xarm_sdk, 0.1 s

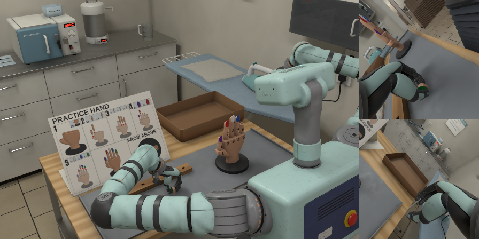R 519 -367 270, 0 0 -100, 100 9 0, 28, tips 12 19 105, 18 60 105, 3 59 105. L 481 152 26, 0 0 -100, -3 100 0, 15, tips 13 -25 105, 18 -53 106, 3 -52 105. Base. Camera -397 649 881, 75 -45 -49, -53 -85 -3
right.set_servo_cartesian([518.7, -367.3, 270.4, -180.0, 0.0, 95.4])
right.set_gripper_position(295)
right.move_thumb(12.3, 19.2, 104.8)
right.move_index(17.7, 60.0, 105.5)
right.move_middle(3.0, 59.4, 105.3)
left.set_servo_cartesian([481.4, 152.3, 25.7, -179.9, 0.1, -178.5])
left.set_gripper_position(154)
left.move_thumb(12.6, -25.3, 104.6)
left.move_index(17.7, -52.8, 105.7)
left.move_middle(3.3, -52.2, 105.4)
base.move(0.0, 0.0, 0.0)

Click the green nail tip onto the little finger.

right.set_servo_cartesian([518.8, -367.4, 270.3, -180.0, 0.0, 95.4])
right.move_thumb(12.4, 19.2, 104.8)
right.move_index(17.7, 59.5, 104.7)
right.move_middle(3.0, 59.3, 105.4)
left.set_servo_cartesian([481.4, 152.3, 25.5, -180.0, 0.0, -178.5])
left.set_gripper_position(112)
left.move_thumb(13.6, -30.3, 102.6)
left.move_index(17.7, -49.8, 103.7)
left.move_middle(3.3, -51.2, 104.4)
